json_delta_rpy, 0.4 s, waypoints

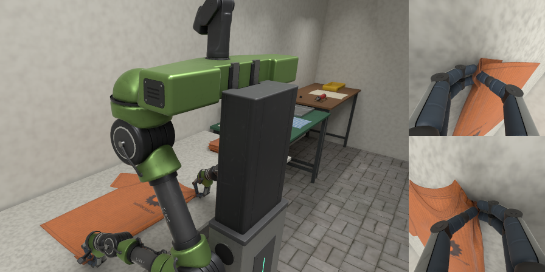R 400 -372 824, 38 0 -93, -93 -4 -38, 0, tips 0 -7 142, 12 9 145, -12 8 144. L 394 243 825, 50 0 -87, 85 20 49, 0, tips 0 7 142, 12 -8 144, -12 -9 144. Base. Camera -470 651 1670, 59 -72 -36, -76 -65 3

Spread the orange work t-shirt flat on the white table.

{"right": {"position": {"x": -0.8, "y": 0.0, "z": 1.2}, "rotation": {"roll": 0.1, "pitch": 0.5, "yaw": -0.5}, "grip": 0.12, "thumb": {"thumb_x": 0.0, "thumb_y": -11.3, "thumb_z": 3.6}, "index": {"index_x": 0.0, "index_y": 8.6, "index_z": 2.1}, "middle": {"middle_x": 0.0, "middle_y": 9.6, "middle_z": 2.5}}, "left": {"position": {"x": -1.5, "y": -1.0, "z": 1.4}, "rotation": {"roll": -0.4, "pitch": 0.6, "yaw": 0.0}, "grip": 0.12, "thumb": {"thumb_x": 0.0, "thumb_y": 11.3, "thumb_z": 3.6}, "index": {"index_x": 0.0, "index_y": -9.2, "index_z": 2.7}, "middle": {"middle_x": 0.0, "middle_y": -8.7, "middle_z": 2.7}}}
